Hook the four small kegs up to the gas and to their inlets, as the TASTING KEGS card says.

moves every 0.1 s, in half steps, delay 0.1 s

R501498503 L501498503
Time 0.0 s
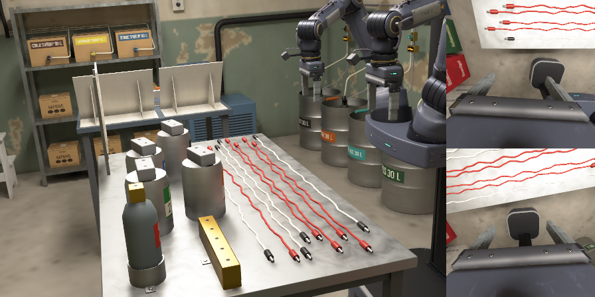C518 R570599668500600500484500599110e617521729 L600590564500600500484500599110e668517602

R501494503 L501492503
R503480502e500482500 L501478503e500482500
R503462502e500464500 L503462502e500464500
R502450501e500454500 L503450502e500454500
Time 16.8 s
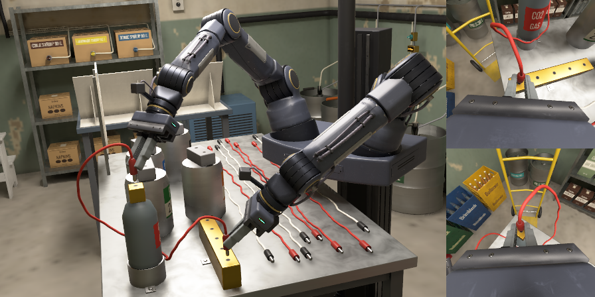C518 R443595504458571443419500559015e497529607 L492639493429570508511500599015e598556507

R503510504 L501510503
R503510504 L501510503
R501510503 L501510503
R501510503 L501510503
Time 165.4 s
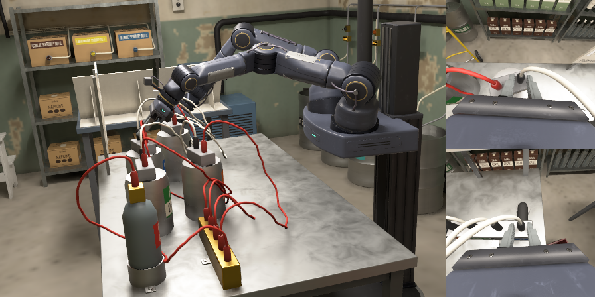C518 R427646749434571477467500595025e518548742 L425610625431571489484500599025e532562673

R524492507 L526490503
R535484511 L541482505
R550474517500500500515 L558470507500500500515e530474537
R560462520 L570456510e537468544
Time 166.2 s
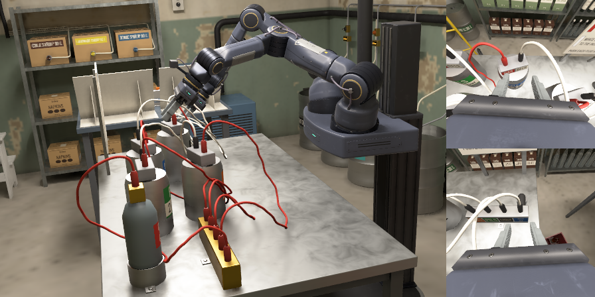C518 R447633755433571477468500595047e529531747 L447597629430571489484500599055e546550687

R569418516500500500500 L608476528e574474555
R568418513 L610482529e581476552
R565422511 L606484527e580478545
R560426511 L600486526e578484541
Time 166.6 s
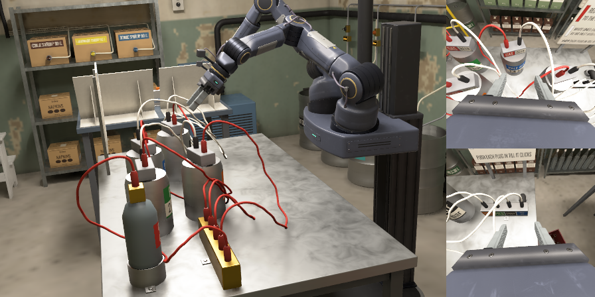C518 R461616759433571477467500595059e544516750 L470592635430571489484500599060e562543697

R546442508 L576490520
R531460506 L552494513
R517480503 L529496505
hold
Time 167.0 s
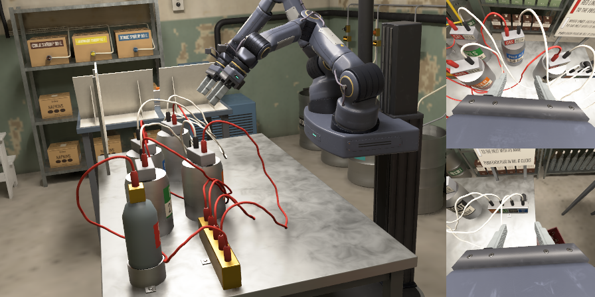C518 R469606761433571477467500595059e558508752 L484590640430571489484500599060e575540704

R503496499
hold
hold
hold
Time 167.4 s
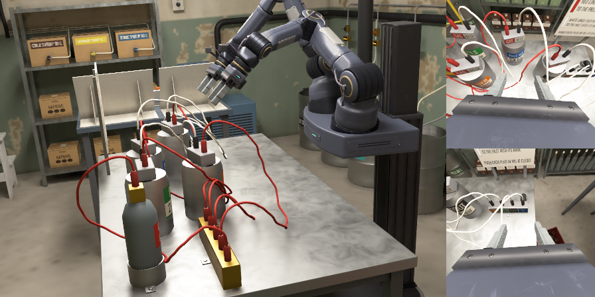C518 R470605761434571477467500594059e559507753 L484590640431571489484500599060e577539704

hold
hold
hold
hold
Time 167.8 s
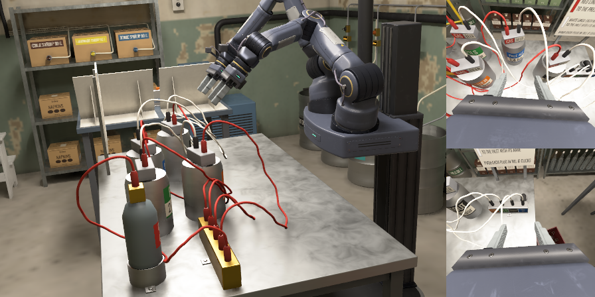C518 R470605761434571477467500594059e559507753 L484590640431571489484500599060e577539704

hold
hold
hold
hold
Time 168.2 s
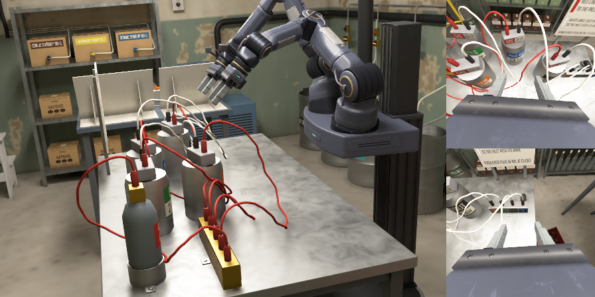C518 R470605761434571477467500594059e559507753 L484590640431571489484500599060e577539704

done
